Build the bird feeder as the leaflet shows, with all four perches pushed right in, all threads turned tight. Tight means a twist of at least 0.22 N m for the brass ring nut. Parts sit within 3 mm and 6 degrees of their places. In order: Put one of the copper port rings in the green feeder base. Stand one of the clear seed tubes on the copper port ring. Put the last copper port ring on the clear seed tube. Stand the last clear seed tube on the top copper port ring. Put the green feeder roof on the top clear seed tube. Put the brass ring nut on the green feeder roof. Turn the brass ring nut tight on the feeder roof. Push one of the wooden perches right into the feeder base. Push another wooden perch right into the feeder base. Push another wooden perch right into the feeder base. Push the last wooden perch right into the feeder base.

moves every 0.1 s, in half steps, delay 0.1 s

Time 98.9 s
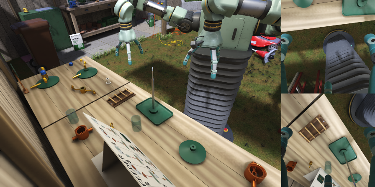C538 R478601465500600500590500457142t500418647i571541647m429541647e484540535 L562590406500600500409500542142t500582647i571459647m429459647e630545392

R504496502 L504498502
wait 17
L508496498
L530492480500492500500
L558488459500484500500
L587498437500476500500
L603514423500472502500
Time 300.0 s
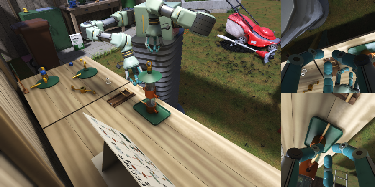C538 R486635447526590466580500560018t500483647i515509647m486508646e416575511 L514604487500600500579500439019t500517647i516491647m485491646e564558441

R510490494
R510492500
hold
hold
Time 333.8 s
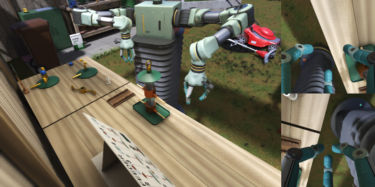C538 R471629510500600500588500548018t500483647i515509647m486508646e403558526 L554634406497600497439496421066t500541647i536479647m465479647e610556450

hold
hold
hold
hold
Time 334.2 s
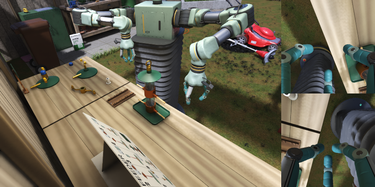C538 R470629510500600500588500548018t500483647i515509647m486508646e403558526 L554634406497600497439496421066t500541647i536479647m465479647e610556450

hold
hold
hold
hold
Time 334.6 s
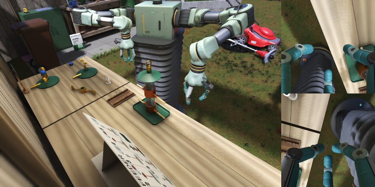C538 R470629510500600500588500548018t500483647i515509647m486508646e403558526 L554634406497600497439496421066t500541647i536479647m465479647e610556450

done
